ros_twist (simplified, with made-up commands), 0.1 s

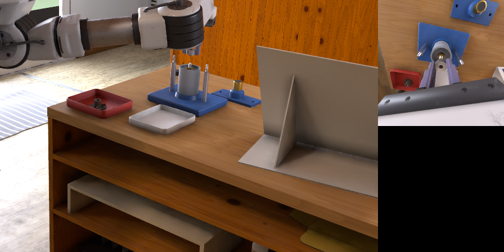R 751 144 157, -1 1 -100, 78 -63 -1, 24. Base. Camera -37 -1320 608, 44 81 -38, 89 -45 7

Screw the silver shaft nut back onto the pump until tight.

twist: {linear: {x: 0.000, y: 0.000, z: 0.000}, angular: {x: 0.00, y: 0.00, z: 0.00}}
gripper: {position: 0.012}
cmd_vel: {linear: {x: 0.000, y: 0.000}, angular: {z: 0.00}}
